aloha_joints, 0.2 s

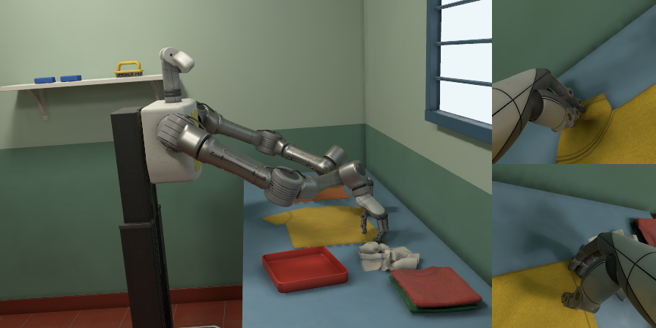R joints 57 27 -63 73 38 -88 101, 743 -152 822, -15 15 -98, 69 -70 -21, 39, tips 14 23 134, 25 78 135, 6 78 135, -11 80 132. L joints 57 33 -67 77 33 -60 65, 787 137 844, 0 0 -100, -100 1 0, 0, tips 20 -57 130, 29 -61 137, 5 -45 129, -11 -52 132. Torso joints 753. Base. Camera 313 -1794 1482, 0 98 -22, 100 -1 -7
[0.992, 0.577, -1.176, 1.348, 0.567, -1.045, 1.135, 0.00, 0.020, -0.057, 0.130, 0.029, -0.061, 0.137, 0.005, -0.045, 0.129, -0.011, -0.052, 0.132, 0.990, 0.470, -1.104, 1.278, 0.662, -1.529, 1.755, 0.38, 0.014, 0.023, 0.134, 0.025, 0.078, 0.135, 0.006, 0.078, 0.135, -0.011, 0.080, 0.132, 0.753, 0.000, 0.000, 0.000]

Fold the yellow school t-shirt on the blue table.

[0.992, 0.576, -1.176, 1.347, 0.568, -1.044, 1.134, 0.00, 0.023, -0.086, 0.110, 0.019, -0.030, 0.122, 0.005, -0.045, 0.129, -0.011, -0.052, 0.132, 0.993, 0.464, -1.105, 1.264, 0.662, -1.521, 1.751, 0.39, 0.014, 0.023, 0.134, 0.026, 0.080, 0.135, 0.006, 0.079, 0.135, -0.011, 0.080, 0.132, 0.753, 0.000, 0.000, 0.000]
